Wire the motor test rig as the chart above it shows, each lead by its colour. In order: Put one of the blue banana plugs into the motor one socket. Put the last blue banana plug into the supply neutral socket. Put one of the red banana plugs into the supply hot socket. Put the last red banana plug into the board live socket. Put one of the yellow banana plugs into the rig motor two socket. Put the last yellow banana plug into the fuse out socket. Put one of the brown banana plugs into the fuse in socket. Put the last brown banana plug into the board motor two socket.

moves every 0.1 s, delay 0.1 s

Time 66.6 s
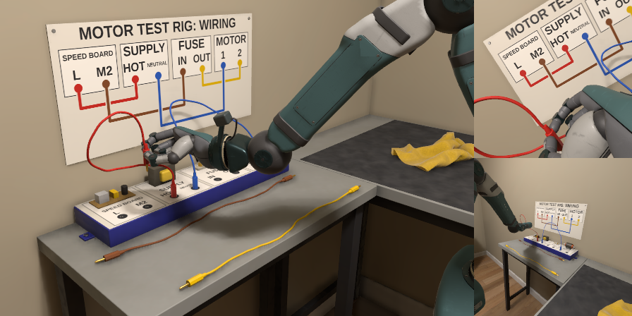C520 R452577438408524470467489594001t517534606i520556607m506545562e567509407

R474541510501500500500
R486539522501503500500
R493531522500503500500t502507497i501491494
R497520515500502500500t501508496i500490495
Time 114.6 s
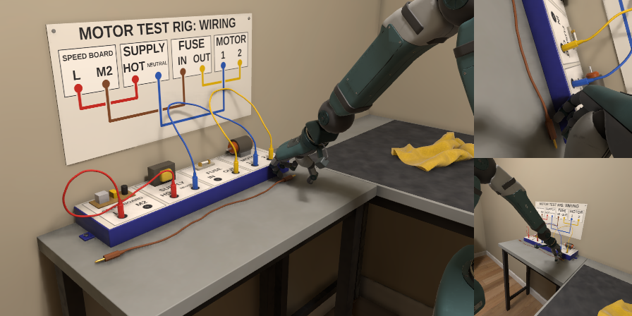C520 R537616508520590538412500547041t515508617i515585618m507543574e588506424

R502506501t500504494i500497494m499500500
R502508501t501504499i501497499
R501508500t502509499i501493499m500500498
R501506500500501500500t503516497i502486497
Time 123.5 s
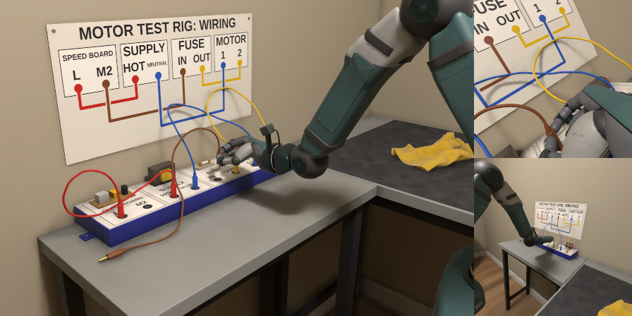C520 R488596491405530508507494600001t517535606i519557608m507545563e573512425

Rt501506497
hold
hold
hold
R500502500499500499500
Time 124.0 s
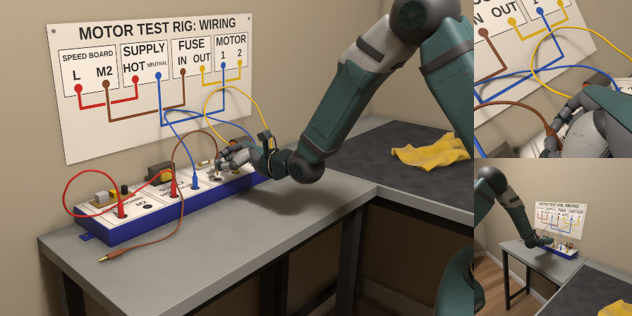C520 R488598492405531508507494600001t517535606i519557608m507545563e572513426

R500504500498500498500
R500505500
R500505500
R500506500
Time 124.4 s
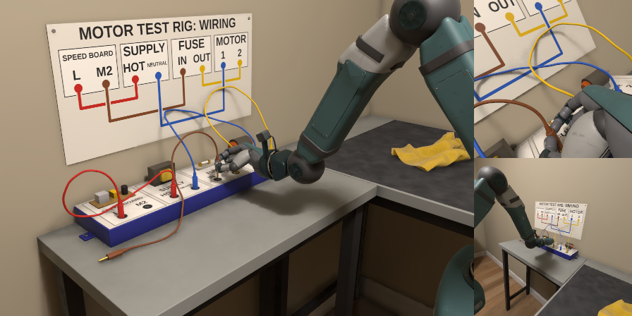C520 R488600492406532508507495600001t517535606i519557608m507545563e571513426

R500505500
R500503500
hold
hold
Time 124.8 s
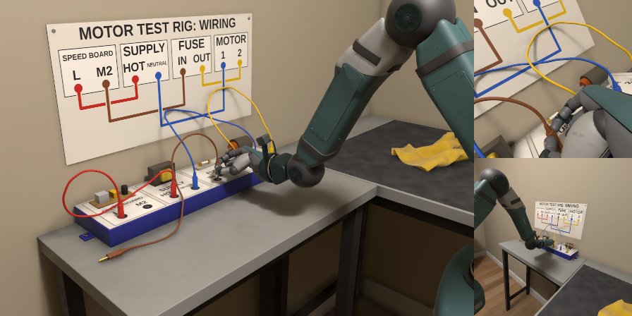C520 R488601492406532508507495600001t517535606i519557608m507545563e571514427

R500501500t501507497i501494497
R500502500
R500503500i501493497
R500505500
R500506500t501509496i501492496
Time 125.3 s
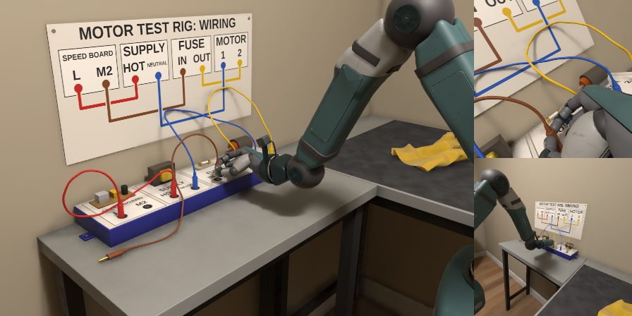C520 R488602492406532508507495600001t517535606i519557608m507545563e570514427

R500507500t502511495i502490495
Rt501512494i502489494
R500503500499500500500t502514493i503488493
Rt502515491i503486491
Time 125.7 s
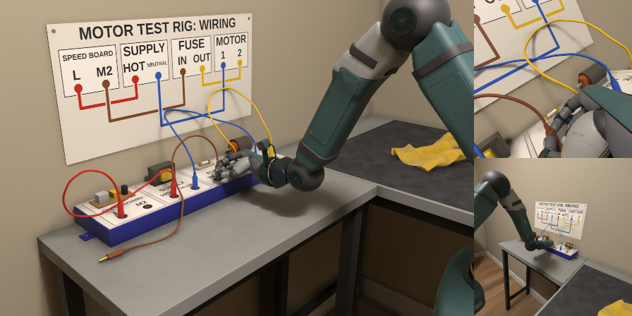C520 R488603492406533508507495600001t518535606i518557608m507545563e569515428

Rt502516491
hold
hold
Rt502514492i503487492m500500501
Rt501507496i501494496m500499505
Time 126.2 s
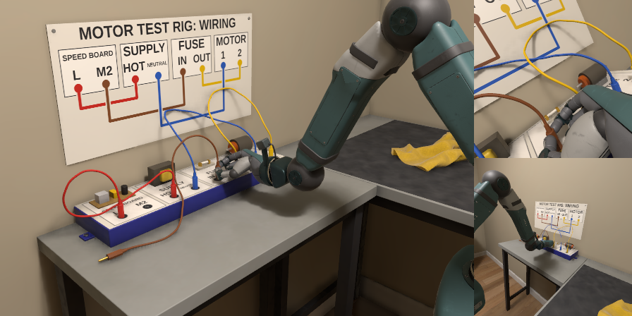C520 R488603492406533508507495600001t518535606i518557608m507545563e570515428

Rt500499499i500502499m500501507
Rt500496500i500506500m500499509
Rt500496500i499506500m500499507
Rt500496501i499507501
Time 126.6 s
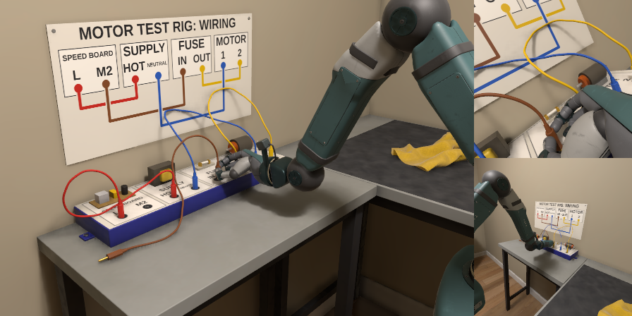C520 R488603492406533508507495600004t518532606i519559607m507543571e569515428

Rt500498500m500500503
R500501500t499500500i498507501m499501503
R499497500499500499500t500501500i498507501m499501503
R498489500500499495500m499501503
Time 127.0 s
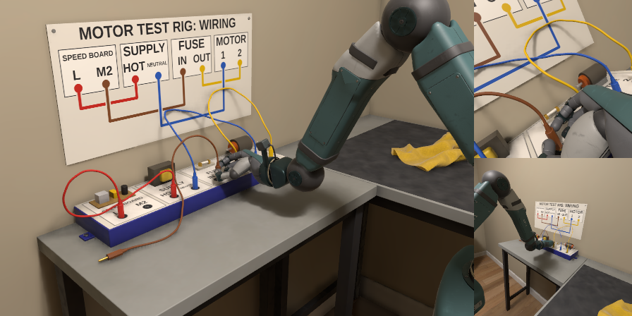C520 R488603492407535508506494600006t517531606i518561607m506542574e570515428

R498485499500498495500t500505500i500498501m500501501
R496490498t500505500
Rt500505500
R495499497t500502499i500498499m500501500
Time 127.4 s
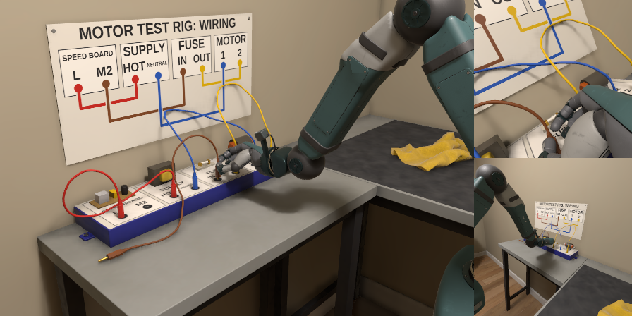C520 R488600492408539508506494600002t517534607i518559608m506543574e573512425

Rt501509495i501493496m500501498
R497499497t502515491i503487492m500500497
Rt502517490i503485491m500500497
Rt501513492i501489493m500500497
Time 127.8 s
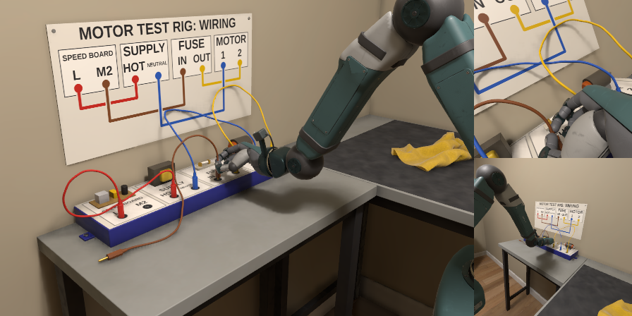C520 R487600491408539507505494600000t518539605i522554605m506543572e573512425

R500499500t500509496i498493497m500500497
R501501501t500507497i499495498m500500497
R501502501t500505498i499495499m500500497
R500505500t500504498i500496498m500500497
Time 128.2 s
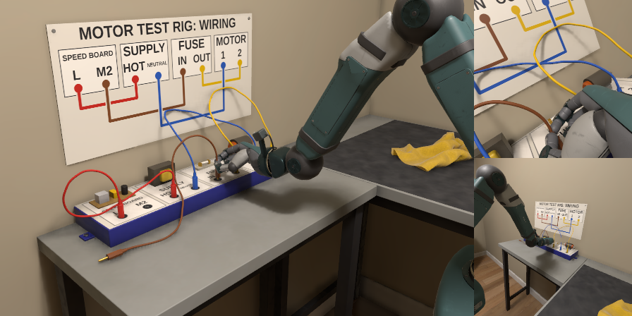C520 R487600492408539507505494600000t518539605i519555607m506543568e572512425

R500508500t500503499i500497499m500500497
R500511500t500502499i500498499m500500497
R501512500t500501500i500498500m500501499
R500512500i500499500m500501501
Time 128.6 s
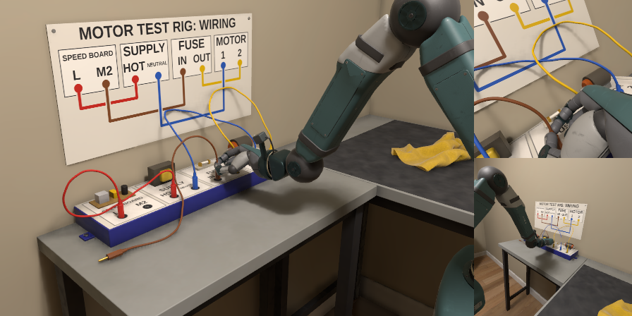C520 R488602492408538507505493600000t519539605i519555607m506544565e571513426

R500511500t499500500m500500503
Rt499500501m500500504
R500509500i500500501m500500504
R500505499m500500503
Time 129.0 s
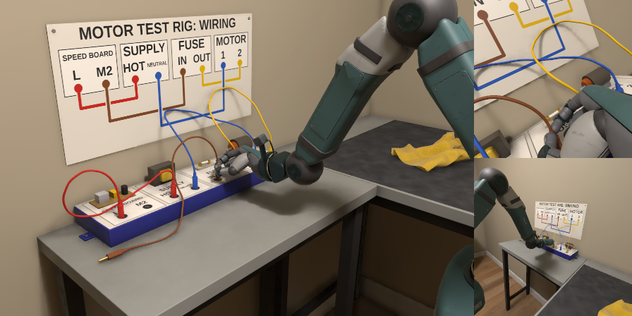C520 R487602492408538507505493600000t519538605i519555607m506544568e571514427

R500502499t498500501m500500502
R499499500t498497501i499503501m500500502
R499498500t499494502i499506501m500499503
Rt499494500i499506500m500499503
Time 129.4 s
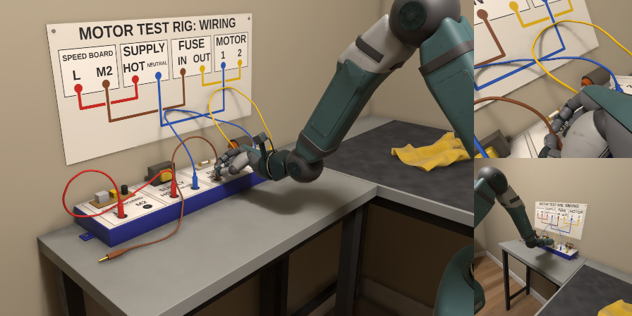C520 R487602492408539507505494600000t518536606i518558608m506544571e572513426

Rt500495500m500500502
Rm500501502
Rt500499500i500501500
hold
hold
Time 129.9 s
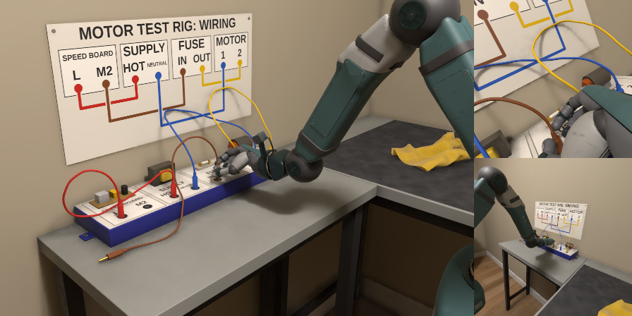C520 R487601491408539507505494600007t518531606i518563608m506544574e572513426

R502499500
R505498500
R509495499500501500500
R513492499500501500500
R513490499504501499500t500497500i499504500
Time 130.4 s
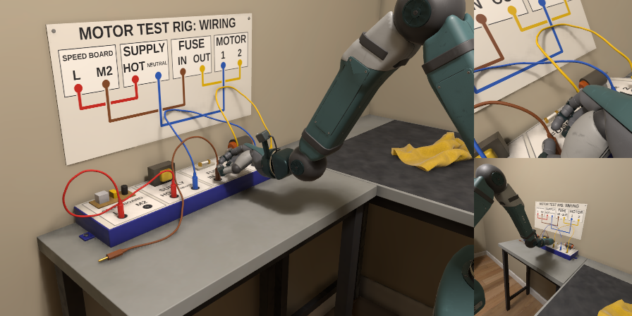C520 R491599491408539508506494600007t518531606i518563608m506544574e574511424

R510490499511499497500i499505500
R507488499517497494500t499494501i498509499
R505486499521496490500t499496500
R504485498521496487500t499494500i498509499
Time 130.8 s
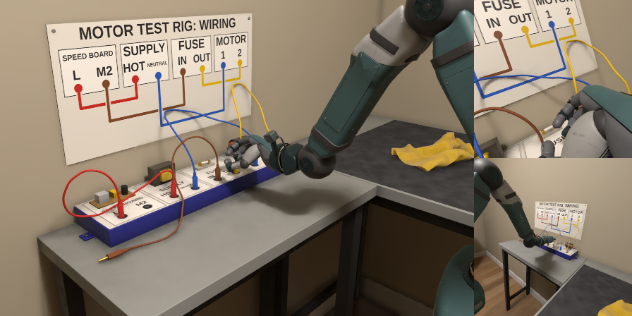C520 R495594491413546515499467594017t517526607i517571607m506544574e577509422

R503485496520495485500i500503500
R500486492519495484500t500494500i500502500
R497487489517494482500i500500501
R495489486515493480500t499495500i499503500
